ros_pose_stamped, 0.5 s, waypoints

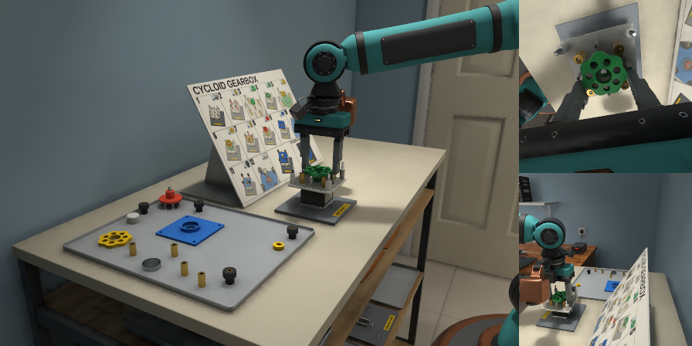R 506 292 98, 0 0 -100, 98 18 0, 61. Base. Camera -6 1088 399, 62 -72 -32, -76 -65 0
pose: {position: {x: 0.5055, y: 0.2919, z: 0.0977}, orientation: {x: -0.641, y: -0.768, z: 0.001, w: 0.002}}
gripper: {position: 0.0614}
base: {forward: 0.0000, left: 0.0000, turn_left: 0.000}

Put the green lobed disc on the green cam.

pose: {position: {x: 0.5057, y: 0.2911, z: 0.0858}, orientation: {x: -0.639, y: -0.769, z: 0.001, w: 0.003}}
gripper: {position: 0.0591}
base: {forward: 0.0003, left: -0.0001, turn_left: 0.000}
